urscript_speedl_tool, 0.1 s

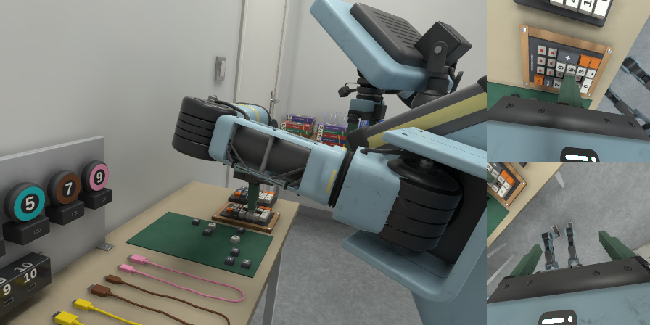R 331 165 887, 0 100 0, 68 0 73, 110. L 59 354 855, 0 100 0, 95 0 -31, 0. Base. Camera 398, 3 27 96, 99 -10 0

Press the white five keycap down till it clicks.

speedl(in_tool([0.000, 0.000, 0.000, 0.00, 0.00, 0.00]), a=5) # right
rq_move(0) # right
speedl(in_tool([0.000, -0.001, 0.052, 0.00, 0.00, 0.00]), a=5) # left
rq_move(255) # left
set_base([0.000, 0.000, 0.00])
